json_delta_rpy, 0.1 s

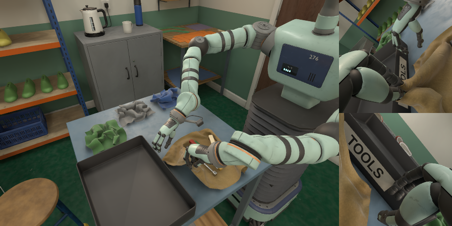R 702 -103 37, 34 6 -94, 92 20 34, 29, tips 13 19 105, 18 60 105, 3 60 105. L 684 56 97, 7 -16 -98, -42 89 -18, 0, tips 11 -35 105, 18 -39 105, 4 -40 106. Base. Camera 935 335 576, -41 -68 -60, -85 52 -1

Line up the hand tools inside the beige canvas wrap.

{"right": {"position": {"x": -2.9, "y": 1.2, "z": 9.7}, "rotation": {"roll": 0.0, "pitch": 0.5, "yaw": -0.5}, "grip": 0.35}}
